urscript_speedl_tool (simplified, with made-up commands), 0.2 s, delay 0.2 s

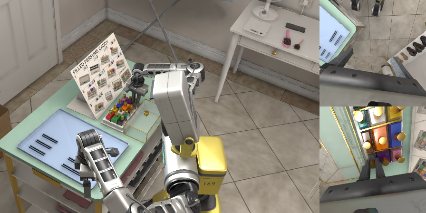R 33 1375 1477, 0 100 0, -90 0 44, 15. L -116 1099 760, 0 100 0, 4 0 -100, 110. Base. Camera 2207, 8 69 72, 99 -12 0

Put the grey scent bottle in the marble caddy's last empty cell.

right: speedl(in_tool([0.000, 0.000, 0.000, 0.00, 0.00, 0.00]), a=5)
right: rq_move(186)
left: speedl(in_tool([0.000, 0.000, 0.000, 0.00, 0.00, 0.00]), a=5)
left: rq_move(0)
set_base([0.000, 0.000, 0.00])
